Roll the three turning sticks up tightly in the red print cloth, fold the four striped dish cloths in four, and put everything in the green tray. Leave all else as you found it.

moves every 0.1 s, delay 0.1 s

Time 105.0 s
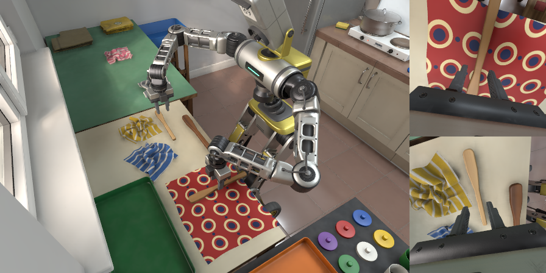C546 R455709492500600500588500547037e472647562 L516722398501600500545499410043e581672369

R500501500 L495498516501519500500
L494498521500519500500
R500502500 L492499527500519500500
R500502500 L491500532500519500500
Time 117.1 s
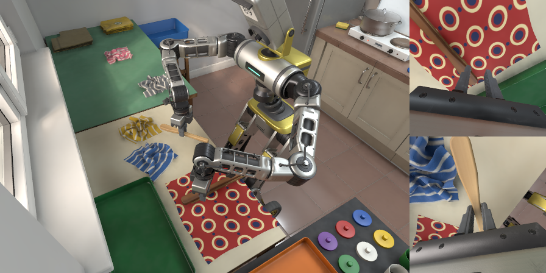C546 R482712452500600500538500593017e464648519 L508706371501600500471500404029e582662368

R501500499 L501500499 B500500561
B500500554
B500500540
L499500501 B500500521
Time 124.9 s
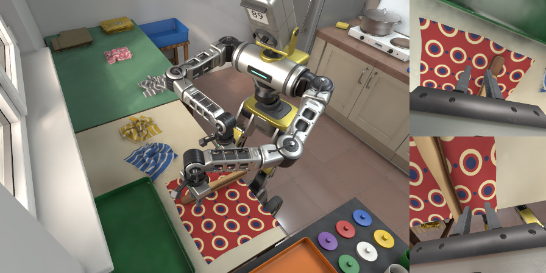C546 R523716421500600500452500587029e475651475 L494708373500600500447500585029e564657384

R498508510 L477507539500502500500
R498510506 L477507541500502500500e481500518
R499511505500500500500 L477507541
R499511504e499503502 L480507536500501501500
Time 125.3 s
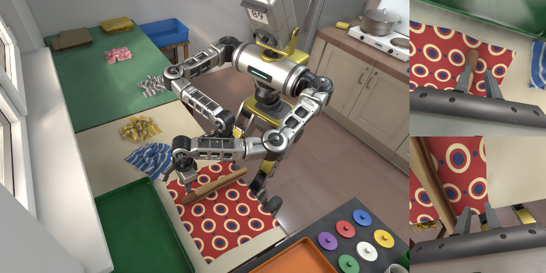C546 R523719425500600500452500588029e473653477 L484711390501600500451500587029e555657392

R499510503e499502502 L483509531500501501500
R499510501e500502500 L488513521500501500500
R500510500e501504499 L492517513
R500510499 L495522508
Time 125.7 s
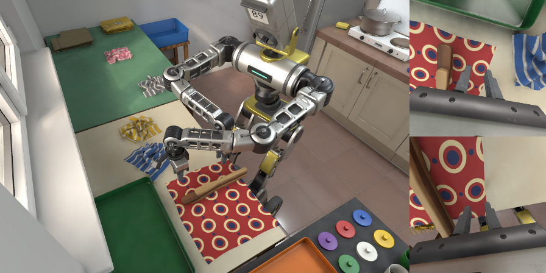C546 R522724427500600500452500588029e473655477 L478716401500600500452500587029e549660400

R500509500 L497527506
R500508501 L498526504
R500505500 L498520502
R500503500 L499510501
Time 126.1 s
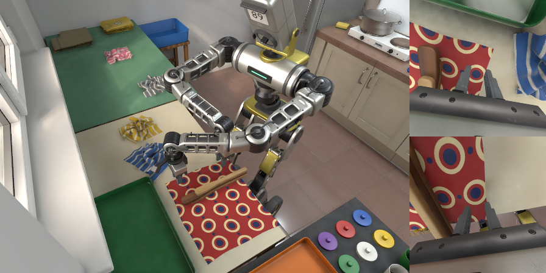C546 R522727427500600500452500588029e474656478 L476726404500600500452500587029e548664404

hold
hold
L500500500
hold
R500502499 L500502500
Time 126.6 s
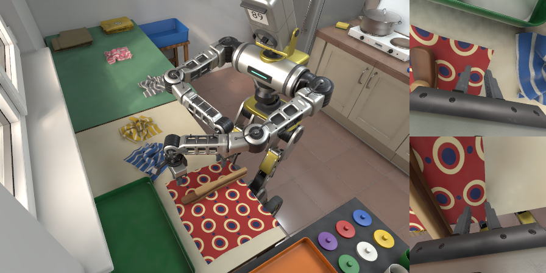C546 R522728427500600500452500588029e474657478 L476728404500600500452500588029e548665404

R500504499 L500505500
R500507500 L501508499
R500509500 L501509499
R500509500 L500508499
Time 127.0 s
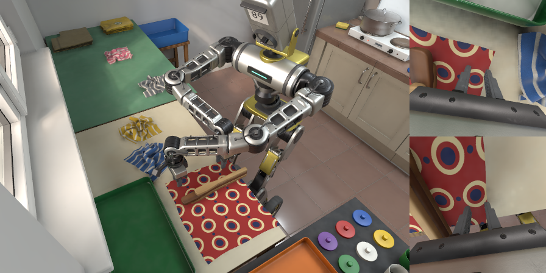C546 R522730426500600500452500588029e474658477 L476731403500600500452500587029e548666404

R500506500 L500506500
R500503500 L500503500
hold
hold
R501501498500500500493 L502503497500500500494
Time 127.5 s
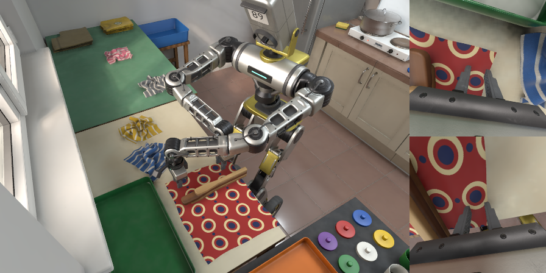C546 R522732426500600500452500588029e475659477 L476732403500600500452500588029e548667405

R503501496500500500490 L503503495500500500490
R503501495500500500495 L503503494
R502501496500500500491 L503503495500500500490
R502501496 L503503495500500500490
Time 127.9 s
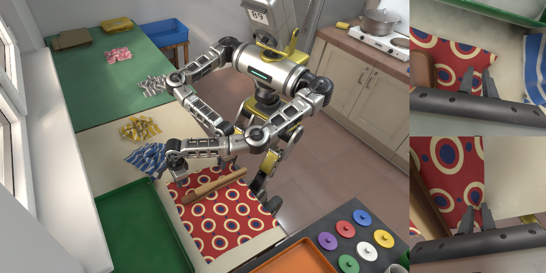C546 R523732425500600500452500588010e476659476 L477731402500600500452500588009e549667403

R503501496500500499503 L504503495500500499504
R502501497 L503503496
hold
hold
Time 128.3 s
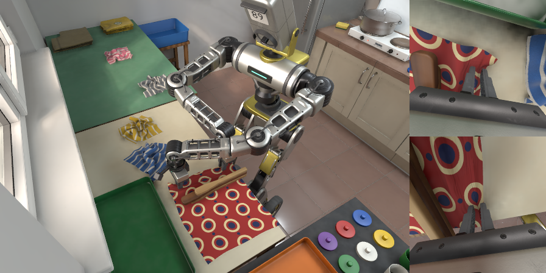C546 R524732424500600500451500587013e476659475 L478732401500600500452500588012e549667403

R500501499500501500494 L501503499499500500494
R500501500500501500494 L501503499499500500494
R500501500500500500500 L501503498500500500495
R500501500500500500495
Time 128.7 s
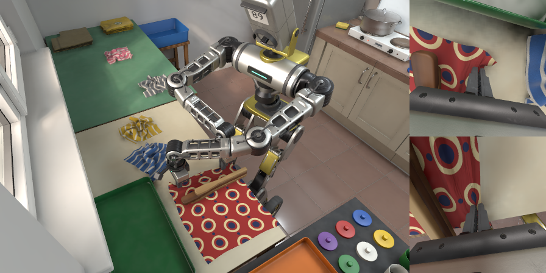C546 R524732424500600500452500588004e477659475 L478732401499600500452500588003e550667402

hold
L501503499
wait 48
R500496499 L501497498
R501489498 L502490497
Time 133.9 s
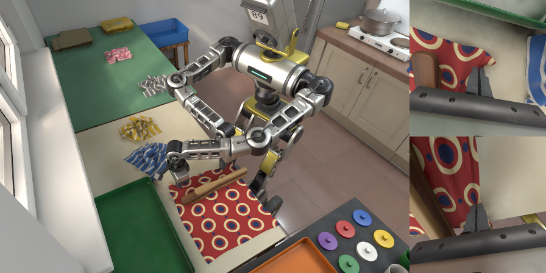C546 R524731423500600500452500588002e477659475 L478731400500600500452500588002e550667402

R502484496 L502484496
R503482496 L503482495
R504483494 L504482493
R505485491 L505483491
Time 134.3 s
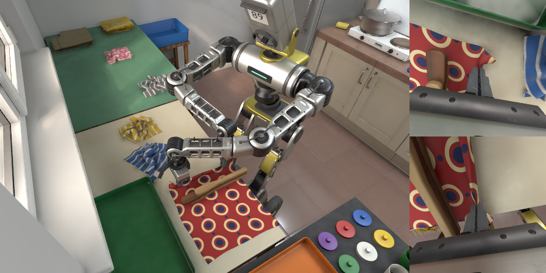C546 R525724422500600500452500588002e477656474 L479724398500600500452500588002e552664398

R506486490 L506485490
R506487489 L506486488
R507489488 L507488487
R507490487 L508489486
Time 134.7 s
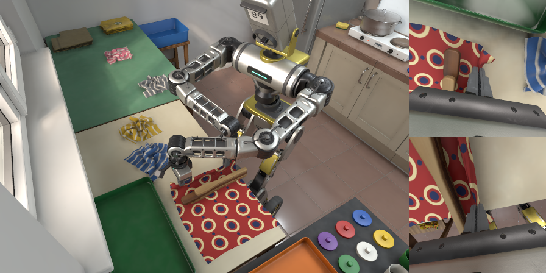C546 R528719417500600500452500588002e480653470 L482718393500600500452500588002e554662394

R507492487 L508493485
R507496487 L508496485e507495491
R508498486 L509499485
R508499486 L509500485
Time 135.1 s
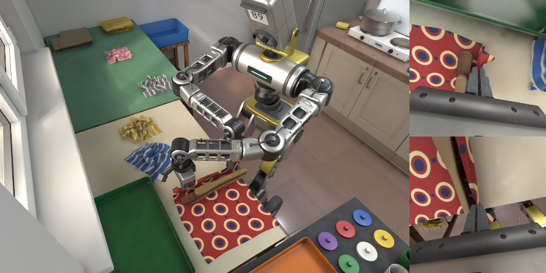C546 R531716411500600500452500588002e485653466 L485716387500600500452500588002e558660390

R507501488 L508503487
R506503490 L506504489
R505504492 L505505491
R503504494 L504505493
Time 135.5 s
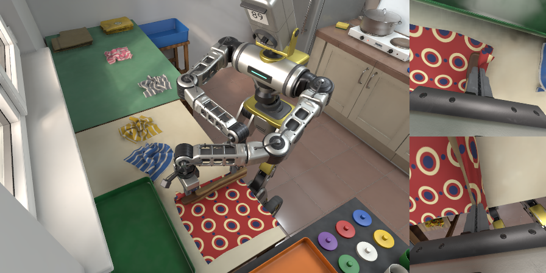C546 R533717406500600500452500588002e489653463 L488717382500600500452500588002e560661388

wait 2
R500500500
hold
L500500499
R501501498 L501502498
